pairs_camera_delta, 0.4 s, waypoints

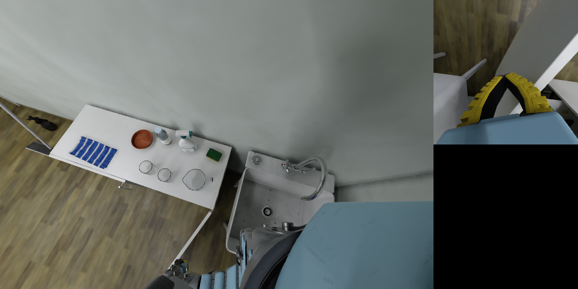R -190 671 870, 0 36 93, -99 10 -4, 0. Base. Head -62 69. Camera 1844, 0 -36 -93

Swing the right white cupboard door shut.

position x=-24 y=-17 z=+6 rotation rx=+0.0 ry=+0.7 rz=+1.8 | base forward=+0 left=+0 turn_left=+0.0
